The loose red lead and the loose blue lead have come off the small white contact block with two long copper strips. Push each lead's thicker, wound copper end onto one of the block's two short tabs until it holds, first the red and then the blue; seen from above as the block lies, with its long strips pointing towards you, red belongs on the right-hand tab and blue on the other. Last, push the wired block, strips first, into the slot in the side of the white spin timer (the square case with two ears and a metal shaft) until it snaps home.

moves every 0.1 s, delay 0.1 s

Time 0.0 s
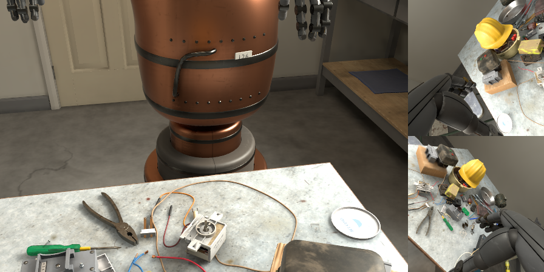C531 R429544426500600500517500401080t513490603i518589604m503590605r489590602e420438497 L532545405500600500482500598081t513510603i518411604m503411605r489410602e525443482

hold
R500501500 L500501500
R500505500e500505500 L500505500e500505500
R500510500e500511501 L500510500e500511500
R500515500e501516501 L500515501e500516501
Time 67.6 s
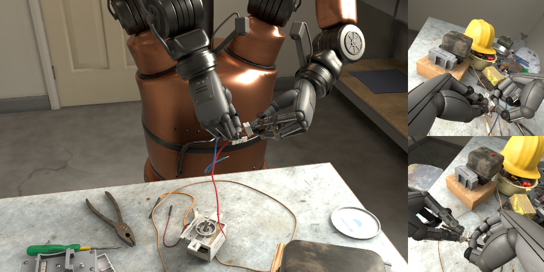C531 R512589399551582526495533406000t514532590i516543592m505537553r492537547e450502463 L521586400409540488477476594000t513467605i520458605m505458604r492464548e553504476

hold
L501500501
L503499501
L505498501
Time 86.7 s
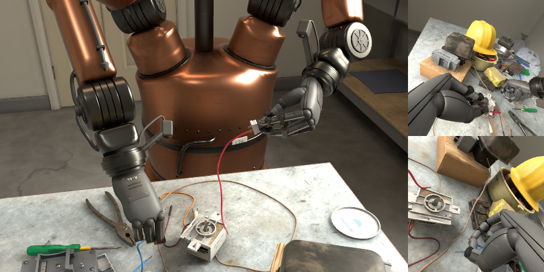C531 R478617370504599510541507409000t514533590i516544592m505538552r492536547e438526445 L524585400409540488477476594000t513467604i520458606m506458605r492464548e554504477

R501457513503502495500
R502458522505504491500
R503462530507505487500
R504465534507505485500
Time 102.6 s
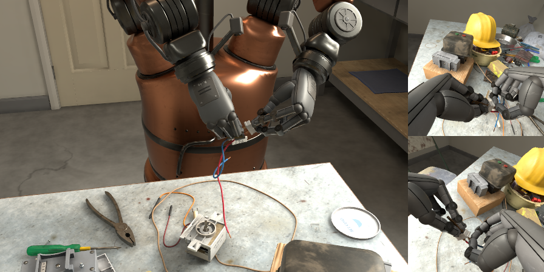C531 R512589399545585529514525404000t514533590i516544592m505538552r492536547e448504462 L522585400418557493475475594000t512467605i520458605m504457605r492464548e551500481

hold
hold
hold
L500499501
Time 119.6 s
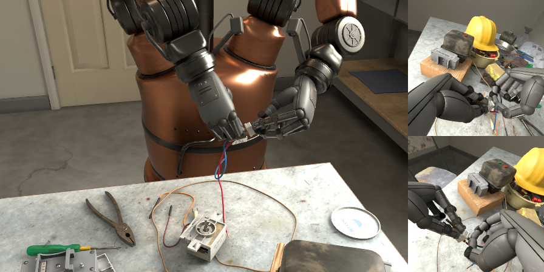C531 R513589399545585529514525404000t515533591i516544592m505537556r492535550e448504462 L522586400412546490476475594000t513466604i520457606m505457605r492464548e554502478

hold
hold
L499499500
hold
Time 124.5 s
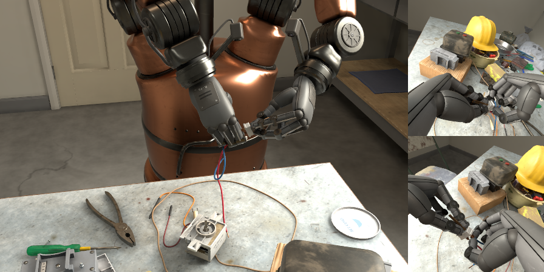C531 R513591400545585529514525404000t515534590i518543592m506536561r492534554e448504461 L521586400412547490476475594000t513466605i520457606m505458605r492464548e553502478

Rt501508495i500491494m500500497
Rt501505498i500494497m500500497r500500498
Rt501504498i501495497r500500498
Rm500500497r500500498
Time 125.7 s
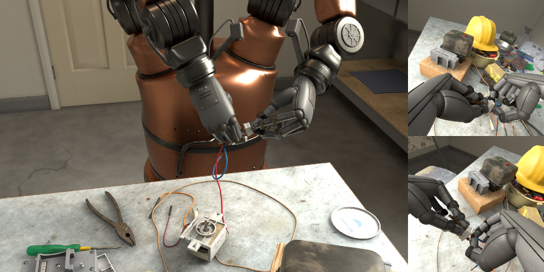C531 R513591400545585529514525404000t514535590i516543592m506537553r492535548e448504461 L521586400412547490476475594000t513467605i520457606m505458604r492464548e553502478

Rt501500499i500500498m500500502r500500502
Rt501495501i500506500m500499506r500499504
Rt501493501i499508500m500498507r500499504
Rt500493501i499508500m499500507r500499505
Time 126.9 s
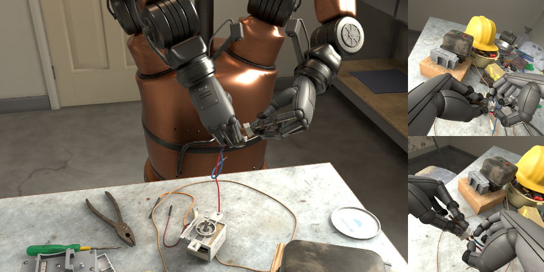C531 R513591400545585529514525404003t515528590i515552591m505536562r492534556e448504461 L521586400412547490476475594000t512467605i520458606m505457605r492464548e553502478

R499497500
R499495499
R498494498
hold
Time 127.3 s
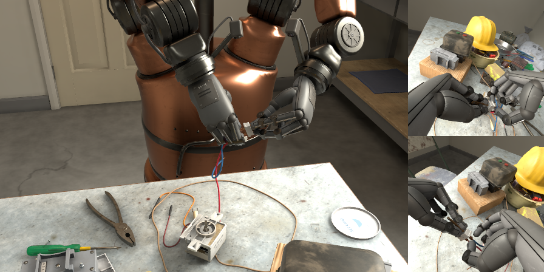C531 R512590399545585529514525404003t515528590i515552591m505536562r492534556e448504462 L521586400412547490476475594000t512467605i520459605m505457605r492464548e553502478

R499498500 Lt501492498i500499500m500503498
hold
R500499500
hold
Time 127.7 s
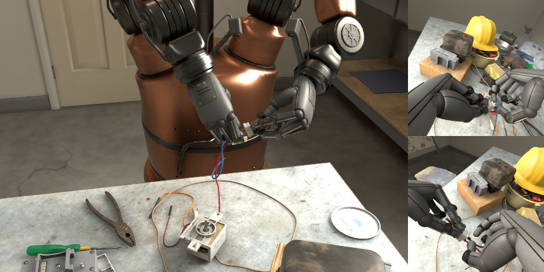C531 R512589399545585529514525404003t515528590i515552591m505536562r492534556e447504462 L521586400412547490476475594000t512467605i520458605m505457605r492464548e553502478

hold
hold
R499501501
R499502501
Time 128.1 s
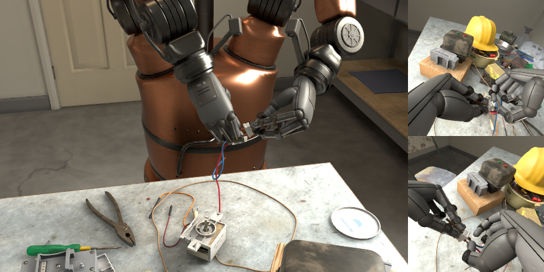C531 R512589399545585529514525404003t515528590i515552591m505536562r492534556e447504462 L521586400412547490476475594000t512467605i520458605m505457605r492464548e553502478

R499502501
hold
hold
hold
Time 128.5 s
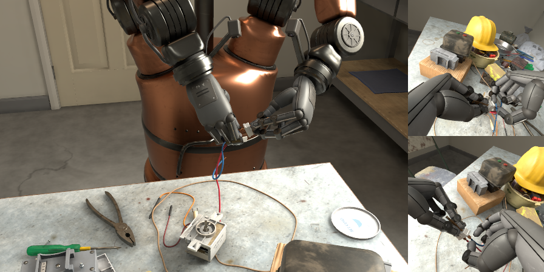C531 R512590399545585529514525404003t515528590i515552591m505536562r492534556e447504462 L521586400412547490476475594000t512467605i520458605m505457605r492464548e553502478

hold
hold
Lt502492497i500501499
Rt500504500i501496500
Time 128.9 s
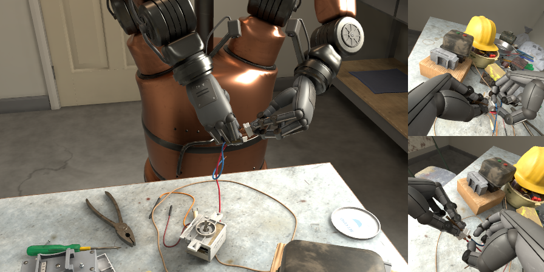C531 R512590399545585529514525404003t515528590i515552591m505536562r492534556e447504462 L521586400412547490476475594000t512467605i520458605m505457605r492464548e553502478

hold
Rt500504500i500495500
Rt500503500i500495500
Rt500503500i500495500
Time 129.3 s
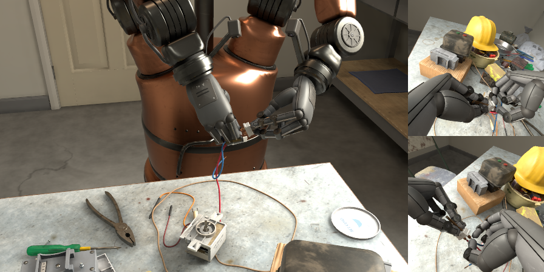C531 R512590399545585529514525404000t515532591i515547592m505536562r492534556e447504462 L521586400412547490476475594000t513467605i520458605m505457605r492464548e553502478

Rt500503500i501495500
Rt500504500
Rt500502498i500498498
Rt501503497i501497497m500500498r500500498
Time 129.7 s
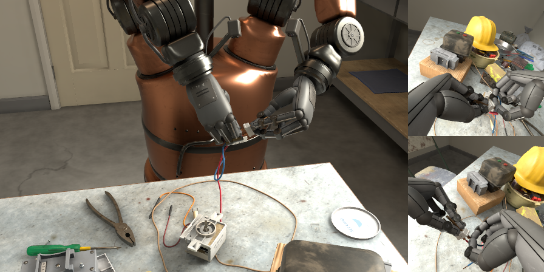C531 R512590399545585529514525404000t515534591i516544593m505536562r492534556e447504462 L522586400412547490476475594000t513467605i520458605m505458605r492464548e553502478

Rt501505497i501494497m500500497
Ri501494497r500500497
Rt501506497m500500497
Rt501507496i501493496m500500497r500500498
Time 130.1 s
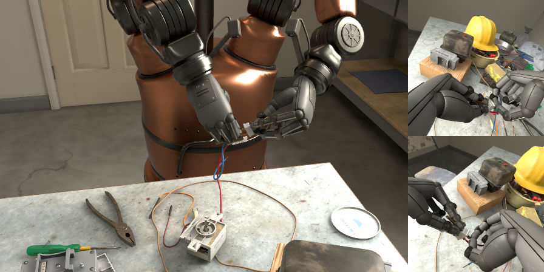C531 R512590399545585529514525404000t515533591i516544592m505536560r492534553e447504462 L522586400412547490476475594000t513467605i520458605m505458605r492464548e553502478

Rt501508496r500500498
Rt501509495i502492495m500500497r500500498
Rt501507497i501494497r500500498
Rt501505497i501495497m500500497r500500498
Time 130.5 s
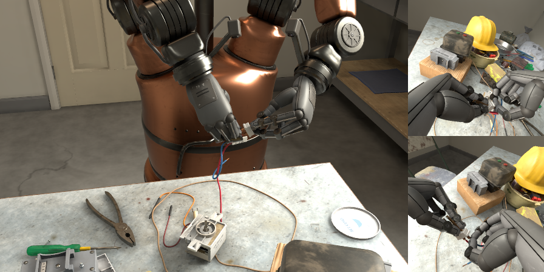C531 R512590399545585529514525404000t514533591i516544592m505537556r492534551e447504462 L521586400412547490476475594000t513467605i520458605m505458605r492464548e553502478

hold
Rm500501498r500501498
hold
hold
L499500500
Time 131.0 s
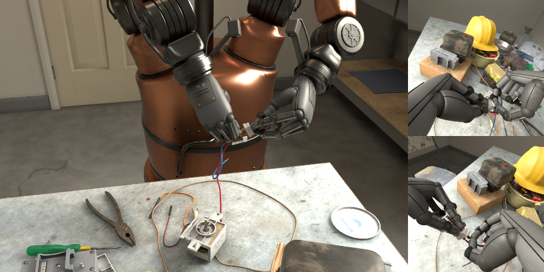C531 R512590399545585529514525404000t515533591i516544592m505537553r492535548e447504462 L521586400412547490476475594000t513467605i520458605m505458605r492464548e553502478

Rr500501499 L498500500500500499500
L497499500500501498500
L496499500501501498500
R501499500t501507497i501494497 L496500500501500498500t502490497
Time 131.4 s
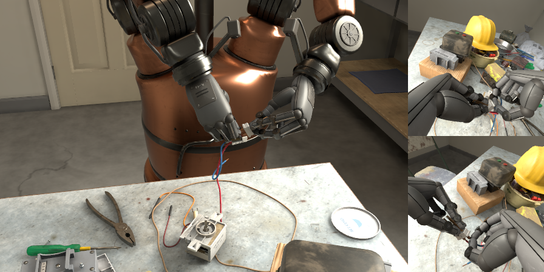C531 R511590399545585529514526404000t514533591i516544592m505538553r492536547e447504462 L521586400413549490476475594000t513467605i520458605m505458604r492464548e553502478

Rt501508496i501493496 L496500500500500498500t502489496m499504498
Ri502492495 L496500500500501498500r500500499
Rt502509495i502491494m500500499
Rt502510494i502490493
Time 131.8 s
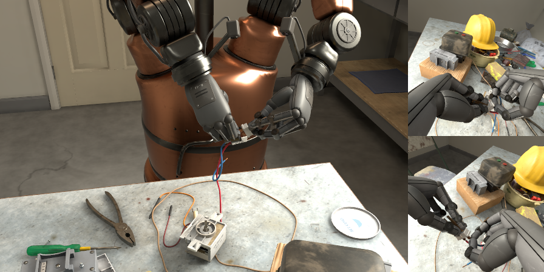C531 R511590399545585529514526404000t514533591i516544592m505538553r492536547e447504461 L520586399414551491475475594000t512466604i520458605m505458604r492464547e552502479

Rt502511494
hold
hold
hold
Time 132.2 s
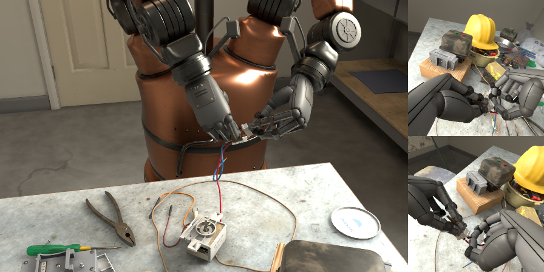C531 R511590399545585529513526404000t514534591i517544592m505538552r492536547e447504461 L521586399414551491475475594000t512466604i520458605m504458604r492464547e552502479

hold
hold
hold
hold
hold
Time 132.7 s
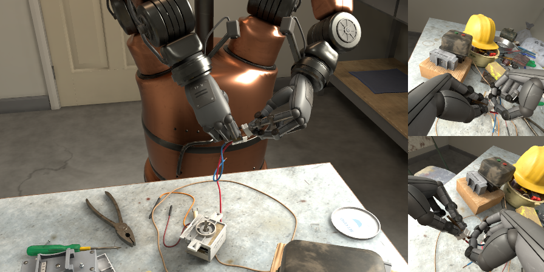C531 R511590399545585529513526404000t514534591i517544592m505538552r492536547e447504461 L521586399414551491475475594000t512466604i520458605m504458604r492464547e552502479

hold
hold
L496502501
L496503501
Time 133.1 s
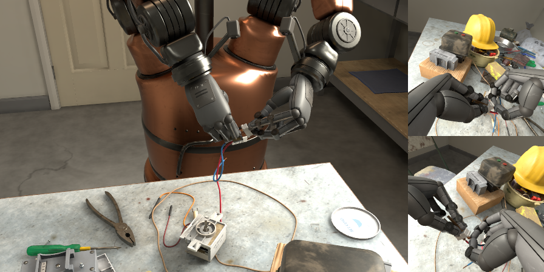C531 R511590399545585529513526404000t514534591i517544592m505538552r492536547e447504461 L520586399414551491475475594000t512466604i520458605m504458604r492464547e552502479

L495504501
L494504500t503489496i499502499m500503499
hold
Rt505510494
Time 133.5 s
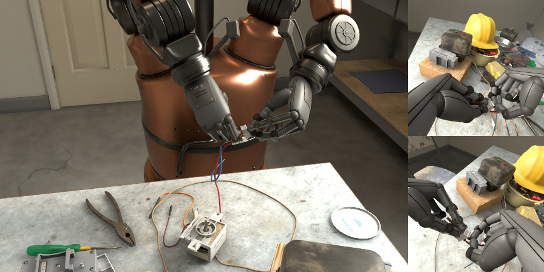C531 R511590399545585529513526404000t512534591i517544592m505538552r492536547e447504461 L520587399414551491475475594000t512466604i520458605m504458605r492464547e552502478

hold
hold
hold
hold
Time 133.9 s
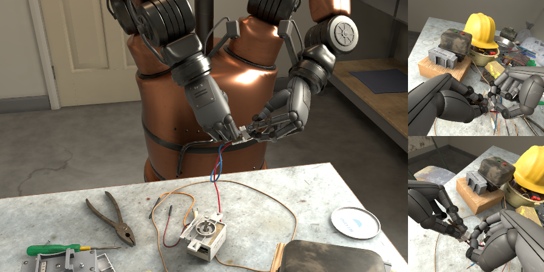C531 R511590399545585529513526404000t513534591i517544592m505538552r492536547e447504461 L520587399414551491475475594000t512466604i520459605m505458605r492464547e551502478

hold
L499499501
L500497501
L500496500
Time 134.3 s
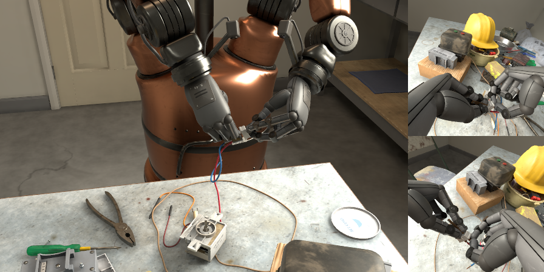C531 R511590399545585529513526404000t513534591i517544592m505538552r492536547e447504461 L520587399414551491475475594000t512466604i520459605m505458605r492464547e552502478

L499495499
hold
hold
hold
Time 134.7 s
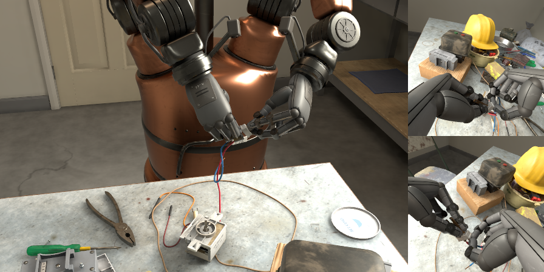C531 R511590399545585529514525404000t515534591i517544592m505538552r492536547e447504462 L520586399414551491475475594000t512466604i520458605m504458604r492464547e552502479

hold
hold
hold
hold
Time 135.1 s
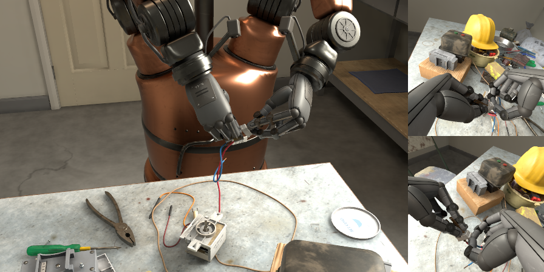C531 R511590399545585529514525404000t515534591i517544592m505538552r492536547e447504462 L520586399414551491475475594000t512466604i520458605m504458604r492464547e552501479

hold
hold
hold
hold
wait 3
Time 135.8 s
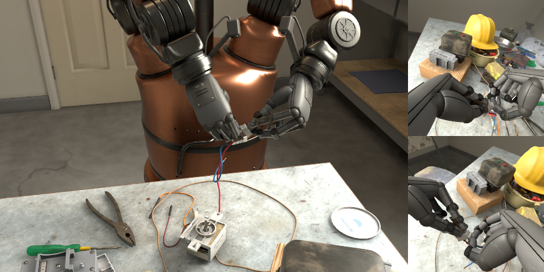C531 R511590399545585529514525404000t515534591i517544592m505538552r492536547e447504462 L520586399414551491475475594000t512466604i520458605m504458604r492464547e552501479

hold
hold
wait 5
Rt503511493
hold
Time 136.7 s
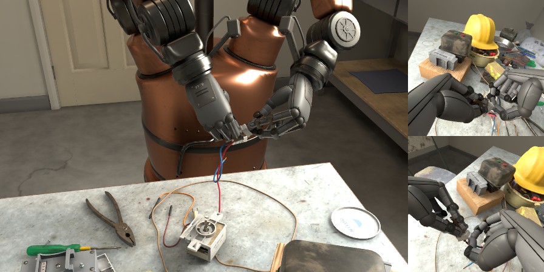C531 R511590399545585529514525404000t515534591i517544592m505538552r492536547e447504462 L520586399414551491475475594000t512466604i520458605m504458604r492464547e552501479

hold
hold
hold
hold
L499500501
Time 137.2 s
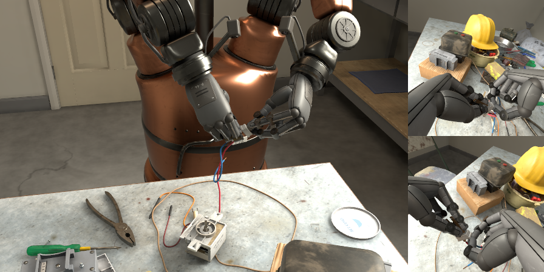C531 R511590399545585529514525404000t516534591i517544592m505538552r492536547e447504462 L520586399414551491475475594000t512466604i520458606m504458604r492464547e552501479

L500501501
L500501501
L500501501
hold
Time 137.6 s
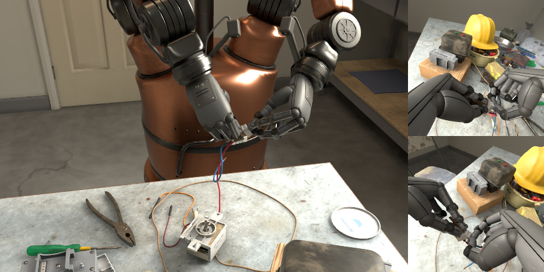C531 R512590399545585529514525404000t516534591i517544592m505538552r492536547e447504461 L520586399414551491476475594000t512466604i520458606m504458604r492464547e552502479

hold
hold
hold
hold
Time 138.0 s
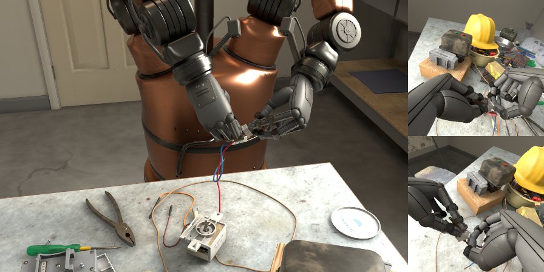C531 R512590399545585529514525404000t516534591i517544592m505538552r492536547e447504461 L520586400414551491476475594000t512466604i520458606m504458605r492464547e552502479

hold
Rt501508496i500493496
Rt500502499i500498499
Rt500499500i500501500
Rt501496500i501503500
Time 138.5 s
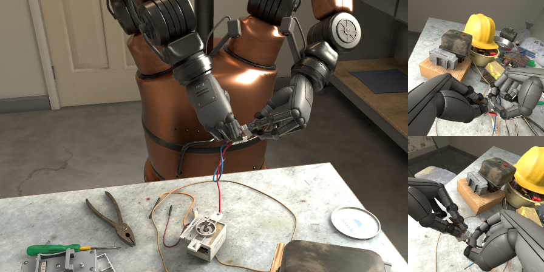C531 R512590399545584529514525404000t516533591i516544592m505537552r492536547e447504461 L520586400414551491476475594000t513466604i520458606m504458605r492464547e552502479

Rt500494500i500507500m500500501
Rt499490500i499509500m500499505r500499504
Ri499506500m500498506
Rt499497500m500499506r500500505
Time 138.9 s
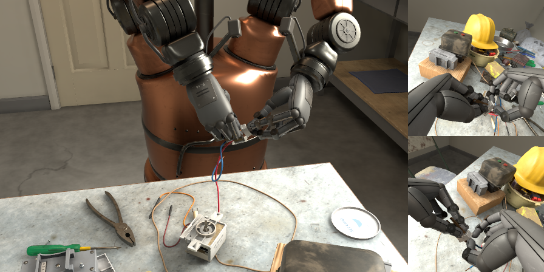C531 R512590399545584529514525404003t516528591i516550592m505537554r492535548e447504461 L520586400414551491476475594000t513466604i520457606m505458605r492464547e552502479

Rt499501500m500500505r500499505
Rm500501504
Ri499500500r500499503
hold
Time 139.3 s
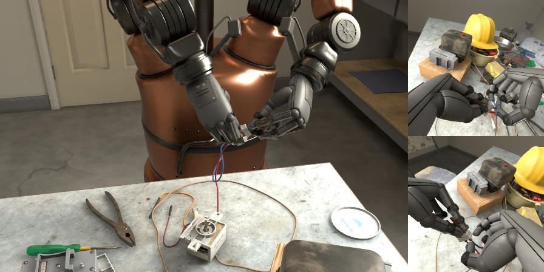C531 R512590399545585529514525404006t515525591i515553592m505536561r492534554e447504461 L520586400414551491476475594000t513466604i520457606m505458605r492464547e552502479

R499499500m500500501
R498497499e496501500
R498496499e496500501 Lt501489496
R498494499e497499502
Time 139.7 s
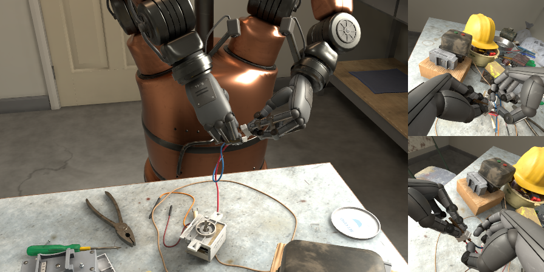C531 R511590399545585529514525404006t515526591i515553592m505536562r492534555e447504461 L520586400414551491476475594000t513466604i520457606m505458605r492464547e552502479

R498494499e498499502
R498496499e498499501
Re499500500
hold
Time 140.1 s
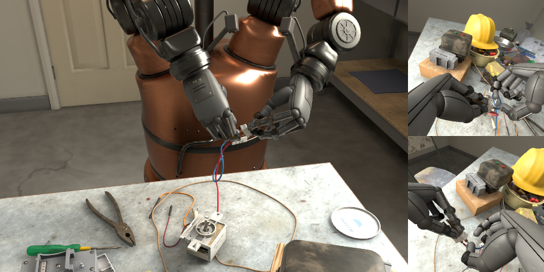C531 R510588398545585529514525404006t515526591i515553592m505536562r492534555e446504462 L520586400414551491476475594000t513466604i520457606m505458605r492464547e552502479

hold
hold
hold
hold
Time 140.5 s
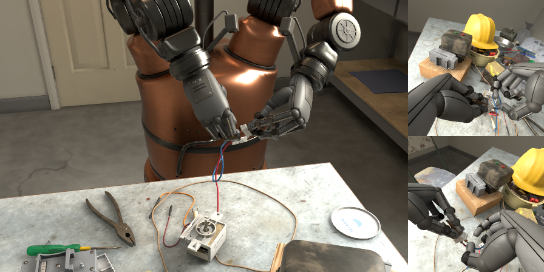C531 R510588398545585529514525404006t515526591i515553592m505536562r492534555e445504462 L520586400414551491476475594000t513466604i520457606m505458605r492464547e552502479

Rt500497504i499505505
Rt500486511i498516512
Rt499473513i497529512
Rt500469509i499530506
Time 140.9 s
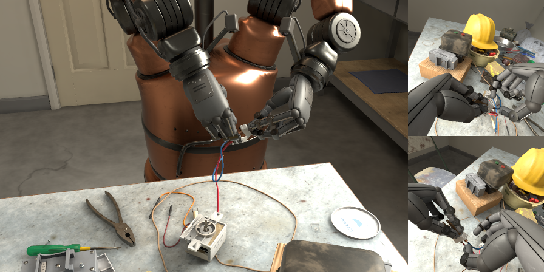C531 R510588398545585529514525404025t515514601i512568604m505536562r492534555e445504462 L520586400414551491476475594000t513466604i520457606m505458605r492464547e552502479

Rt499475503i501519501
Rt499486499i501510499
hold
hold
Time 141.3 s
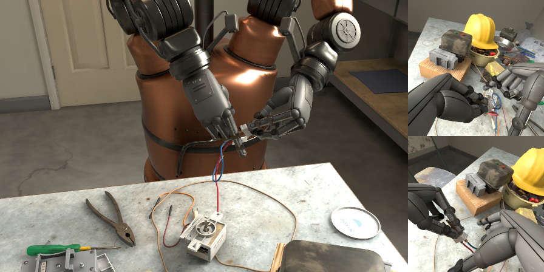C531 R510588398545585529514525404060t513490603i513588604m505537562r492534555e445504462 L520586400414551491476475594000t513466604i520457606m505458605r492464547e552502479

R501501501498497499500t500508501i500494501
R501501502496494498500t500512501i500488501
Rt500514501i500488501
Rt499512500i500492499
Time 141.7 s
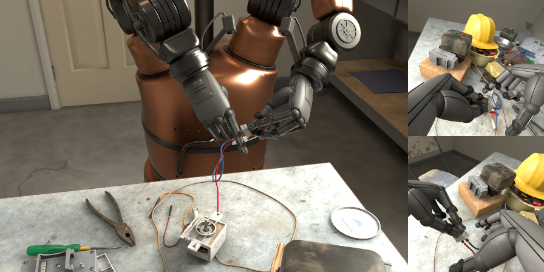C531 R511588399545585528519522404043t513500605i513576606m505537562r492534555e443505462 L520586399414551491476475594000t513466604i520457606m505458605r492464547e552502479

Rt499512500i500493499
Rt500513500i500490500
Rt500512500i500488500
Rt500510500i500488500
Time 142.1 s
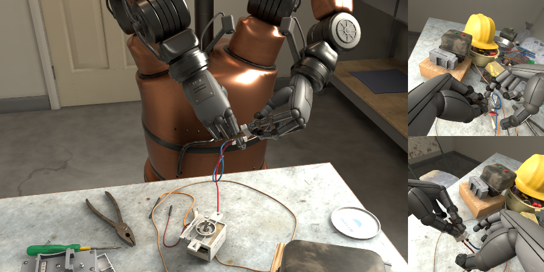C531 R511588399545585528519522404027t513512605i513568606m505537562r492534555e443505462 L520586400414551491476475594000t513466604i520457606m505458605r492464547e552502479

Rt500508500i500487500
Rt500509500i500489500
Rt500506500i500494500
Ri500496500
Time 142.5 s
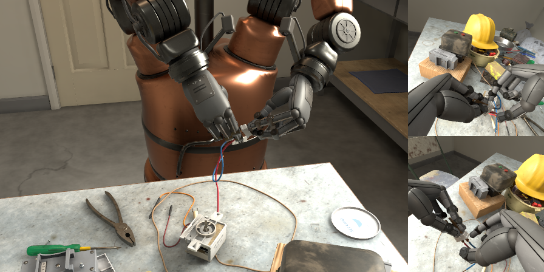C531 R511588399545585528519522404008t513524605i513553606m505536562r492534555e443505462 L520586400414551491476475594000t513466604i520457606m505458605r492464547e552502479

hold
Rt500506498i501491498m500500499r500500499
Rt500502500i500499500m500501500r499500500
Ri500501500m500500501r500500501
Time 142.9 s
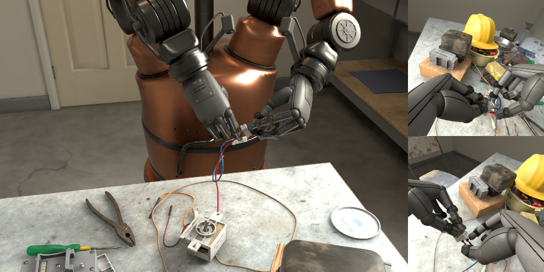C531 R511588399545585528519522404003t513527604i513548605m505537562r492534555e443505462 L520586400414551491476475594000t513466604i520457606m505458605r492464547e552502479

Rm500500501r500500501
hold
Lt500490496
hold
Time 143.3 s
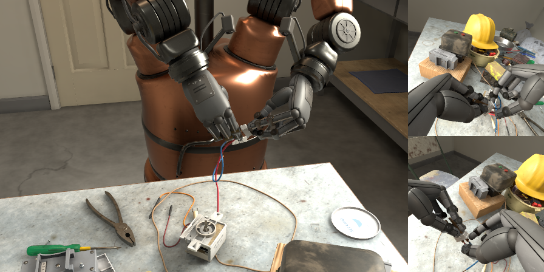C531 R511588399545585528519522404005t513527605i513551606m505537563r492534556e443505462 L520586400414551491476475594000t513466604i520457606m505458605r492464547e552502479

Rt500501500
Lt501493498m500503499
Lr500500501
hold
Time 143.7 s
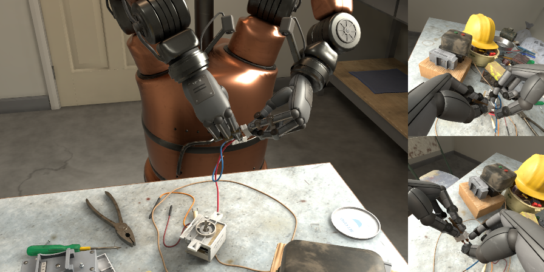C531 R511588399545585528519522404004t513527605i513551606m505537563r492534556e443505462 L520586400414551491476475594000t512466604i520458606m505457605r492464547e552502479

Li500502499
hold
hold
hold
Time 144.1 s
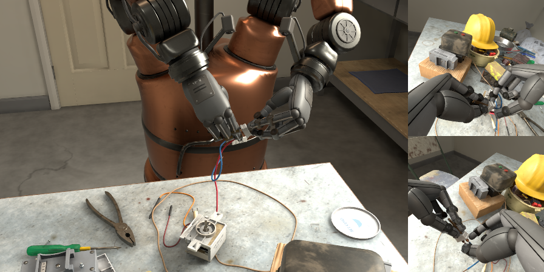C531 R511588399545585528519522404004t513527605i513551606m505537563r492534556e443505462 L520586400414551491476475594000t512467605i520459605m505457605r492464548e552502479

hold
Li499500500m500503498
hold
hold
